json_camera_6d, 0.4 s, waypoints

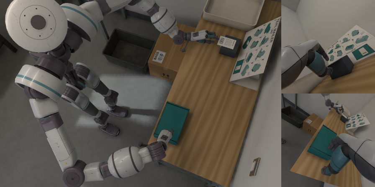R 142 295 1596, 11 46 88, 48 -80 35, 83, tips 21 6 153, 30 110 154, 5 110 155. L 522 -378 1872, 93 18 32, -36 28 89, 17, tips 21 -31 153, 23 -84 155, 9 -54 93. Base. Camera 2535, -11 -35 -93
{"right": {"position": [0.142, 0.295, 1.596], "rotation": [-0.869, -0.388, 0.307, 0.483, -0.801, 0.355], "gripper": 0.083, "thumb": [0.021, 0.006, 0.153], "index": [0.030, 0.110, 0.154], "middle": [0.005, 0.110, 0.155]}, "left": {"position": [0.522, -0.378, 1.872], "rotation": [-0.069, 0.942, -0.330, -0.363, 0.284, 0.887], "gripper": 0.017, "thumb": [0.021, -0.031, 0.153], "index": [0.023, -0.084, 0.155], "middle": [0.009, -0.054, 0.093]}, "base": [0.000, 0.000, 0.000]}

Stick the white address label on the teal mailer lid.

{"right": {"position": [0.142, 0.295, 1.597], "rotation": [-0.867, -0.397, 0.302, 0.488, -0.799, 0.350], "gripper": 0.083, "thumb": [0.020, 0.007, 0.153], "index": [0.030, 0.110, 0.154], "middle": [0.005, 0.111, 0.155]}, "left": {"position": [0.553, -0.377, 1.868], "rotation": [-0.068, 0.942, -0.329, -0.364, 0.284, 0.887], "gripper": 0.017, "thumb": [0.022, -0.032, 0.152], "index": [0.022, -0.084, 0.155], "middle": [0.008, -0.055, 0.093]}, "base": [0.000, -0.001, 0.000]}
